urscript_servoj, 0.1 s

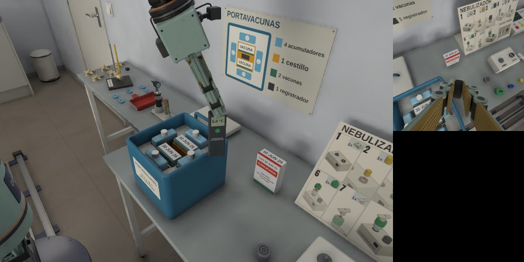R joints 39 22 114 5 21 -9, 641 -472 379, 32 -22 -92, -55 -83 0, 20. Torso joints 165. Camera 251 -875 712, 50 63 -59, 77 -63 -2
servoj([0.6720, 0.3824, 1.9957, 0.0880, 0.3693, -0.1612])
rq_move(226)
set_torso([0.165])

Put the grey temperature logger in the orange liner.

servoj([0.6315, 0.3659, 2.0127, -0.0812, 0.3780, 0.1657])
rq_move(233)
